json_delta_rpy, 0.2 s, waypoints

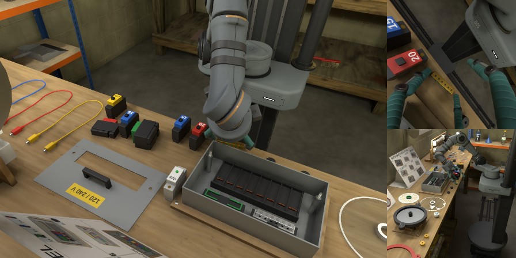R 354 53 877, -63 -9 -77, -76 -12 64, 105. Camera 933 198 1401, -68 -32 -66, -45 89 3

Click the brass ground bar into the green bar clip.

{"arm": {"position": {"x": -0.8, "y": -0.7, "z": -2.0}, "rotation": {"roll": 0.0, "pitch": -0.6, "yaw": 0.2}}}
